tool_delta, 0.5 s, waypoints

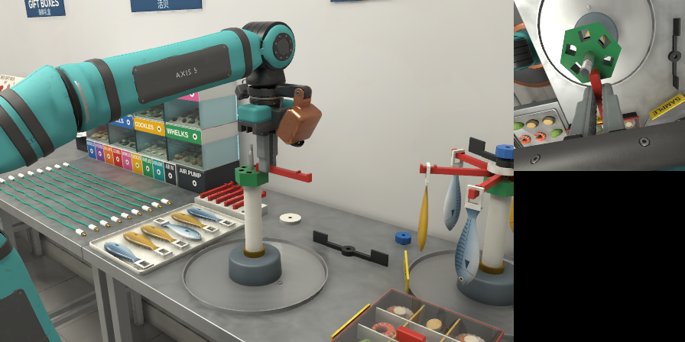R 13 272 878, -1 100 0, 68 0 73, 9. Base. Camera 528, -1 31 95, 100 3 0

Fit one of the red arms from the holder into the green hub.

R500499504500501499515
